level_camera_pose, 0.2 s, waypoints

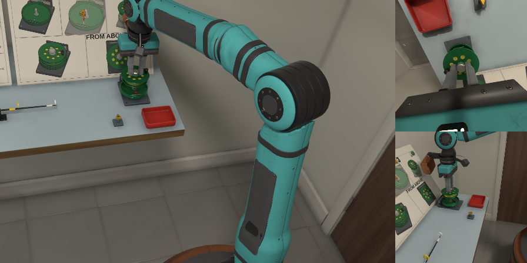R -32 938 1166, 0 100 0, -95 0 -32, 21. Camera 1030, 12 70 70, 99 -16 0
R492735541500600500405500468021

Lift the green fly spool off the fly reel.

R483730536500600500405500468000
